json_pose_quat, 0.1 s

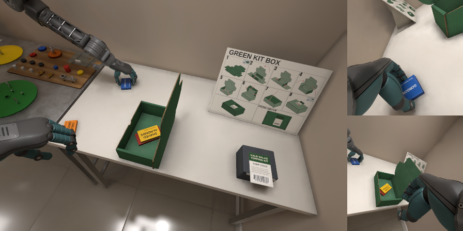R 433 -209 1088, 11 13 -99, 62 76 17, 30, tips 15 24 125, 21 69 125, 4 70 125, -12 70 121. L 335 305 814, 0 0 -100, -92 -38 0, 52, tips 15 -12 125, 21 -79 125, 4 -78 125, -12 -77 122. Base. Camera 706 -321 1455, -9 60 -79, 97 24 7
{"right": {"position": [0.433, -0.209, 1.088], "rotation": [0.031, 0.335, 0.939, 0.079], "gripper": 0.030, "thumb": [0.015, 0.024, 0.125], "index": [0.021, 0.069, 0.125], "middle": [0.004, 0.070, 0.125], "ring": [-0.012, 0.070, 0.121]}, "left": {"position": [0.335, 0.305, 0.814], "rotation": [0.000, -0.831, 0.557, 0.000], "gripper": 0.052, "thumb": [0.015, -0.012, 0.125], "index": [0.021, -0.079, 0.125], "middle": [0.004, -0.078, 0.125], "ring": [-0.012, -0.077, 0.122]}, "base": [0.000, 0.000, 0.000]}

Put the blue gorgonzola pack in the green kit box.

{"right": {"gripper": 0.029, "index": [0.021, 0.069, 0.126], "middle": [0.004, 0.069, 0.125]}, "left": {"position": [0.335, 0.305, 0.813], "rotation": [0.001, -0.831, 0.556, 0.000], "gripper": 0.034, "thumb": [0.015, -0.015, 0.125], "index": [0.021, -0.074, 0.125], "middle": [0.004, -0.076, 0.125], "ring": [-0.012, -0.076, 0.122]}}
